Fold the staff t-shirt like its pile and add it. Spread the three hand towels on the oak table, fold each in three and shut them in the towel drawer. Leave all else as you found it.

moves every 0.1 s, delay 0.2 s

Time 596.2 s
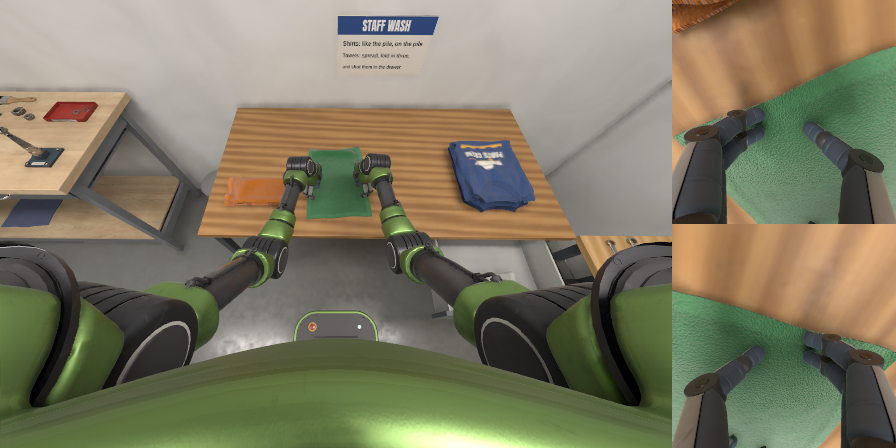C563 R526705399501600498546498411040t500471645i512528646m488528646e546637299 L473705396499600498541502591041t500530645i512471646m488471646e452639296 E500563

R499501499t500506499i500494499m500494499 L501500499t500494499i500506499
Rt500500502i500498501m500498501 Lt500500502i500503501m500503501
Rt500496503i500501502m500501502 L501499499t500502502i500500501m500500501
Rt500492503i500505502m500505502 Lt500503502i500499501m500499501
Rt500490503i500507502m500507502 Li500499501m500499501
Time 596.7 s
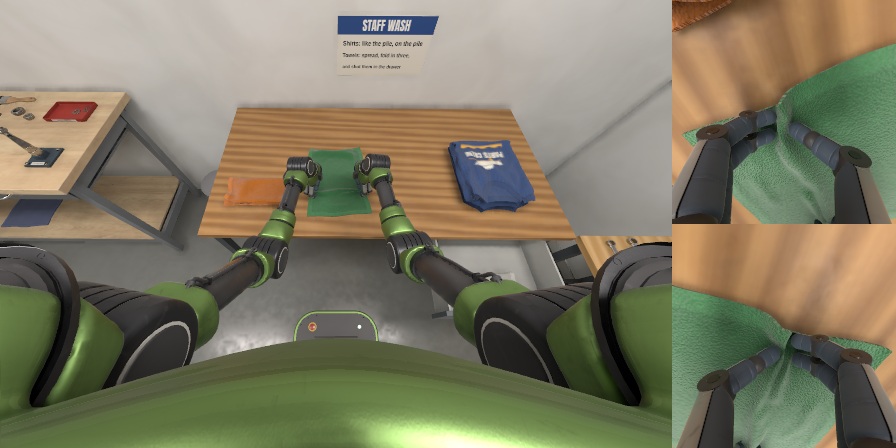C563 R525706398501600497546497411012t500487641i512516644m488516644e546637299 L473705395498600498541502591013t500514642i512484644m488484644e452639295 E500563

Rt500490503i500507502m500508502 Lt500503501m500498501
Rt500491503i500506502m500507502 Lt500503501i500499501m500498501
Rt500494502i500503501m500504501 Li500499501
R500502498 Lt500503501i500498501m500498501
Rt500500501i500498500m500498500 Lt500503501m500498501
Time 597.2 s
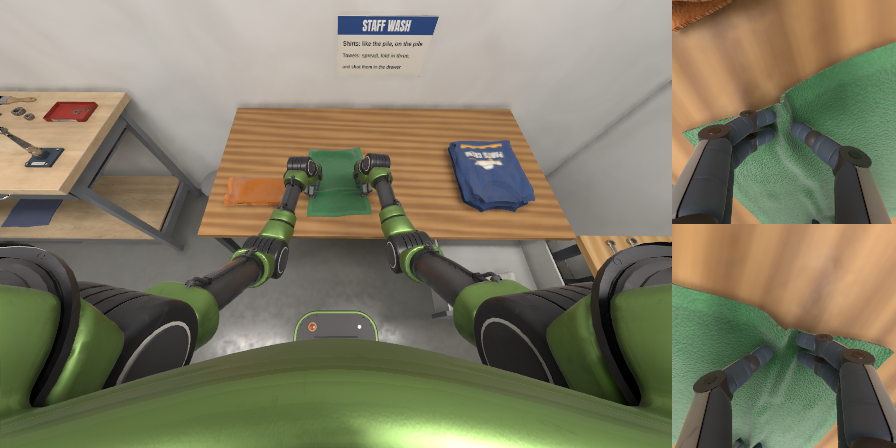C563 R525705399501600498546497411027t500478645i512522646m488522646e546637299 L473705396498600498541502591017t500517644i512483646m488483645e453639296 E500563

R499502498t500506499i500495499m500495499 L501501499i500498500m500498501
Rt500513495i500489497m500489497 Lt500503501m500498501
R499503498t500518493i500486496m500486496 Lt500503502i500497501m500497501
Rt500511496i500490497m500490497
Rt500502501i500497500m500497500 Lt500503502m500497501
Rt500497502i500501501m500500501
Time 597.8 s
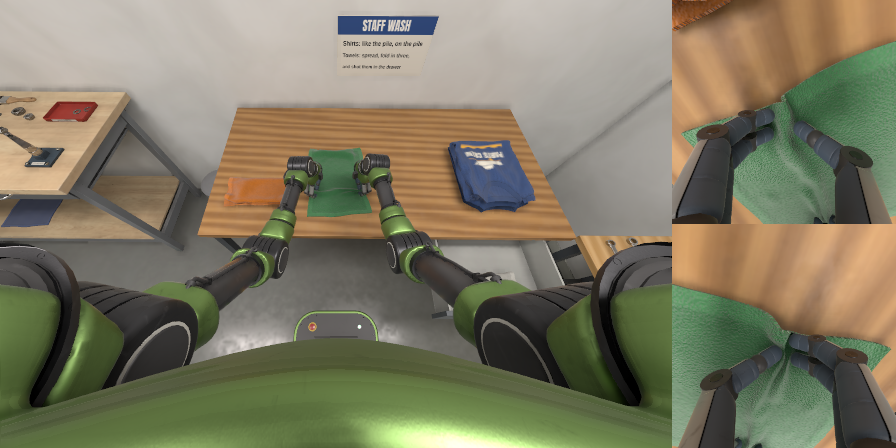C563 R525706398501600497546497411008t500489641i512514644m488514644e546637299 L474705396498600498541502591021t500519645i512481646m488482646e453639296 E500563

Rt500497502m500501501 Lt500498500i500502500m500501500
Rt500495503i500504502m500503502 Lt500493498i500506499m500505499
Rt500492503i500506502m500505502 Lt500489496i500509498m500509498
Rt500491503i500506502m500506502 L500501499
Rt500494503i500503502m500504502 Lt500491497i500508498m500508498
R499501498t500495503i500502502 L501500499t500496499i500504499m500504499
Rt500500501i500499500m500499500 Lt500493498i500506498m500506498
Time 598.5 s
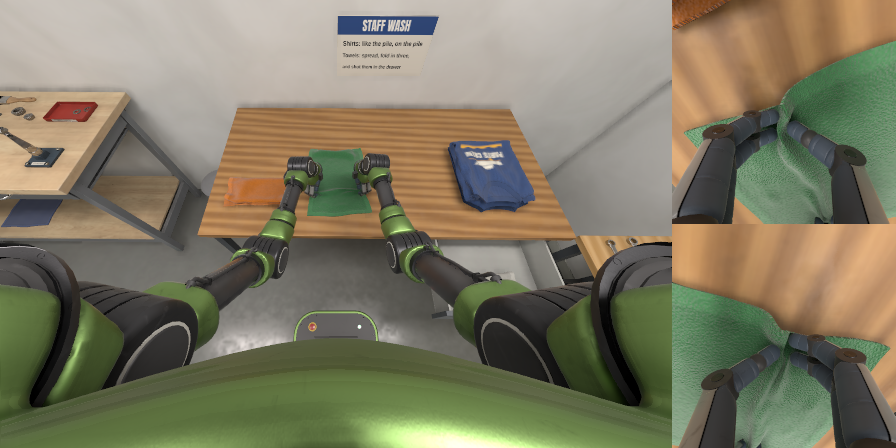C563 R525705398501600498546497411011t500486644i512515645m488514645e546637299 L474705395498600498541502591007t500511643i512487645m488487645e453639296 E500563

Rt500510496i500492497m500491497 Lt500494498
Rt500517492i500486495m500486495 Li500504499m500505499
Rt500519491i500485494m500484494 Lt500490496i500509497m500509497
R499500499t500513494 L501500499t500488494i500510496m500510496
Rt500515492i500488495m500486494 Lt500483491i500514494m500514494
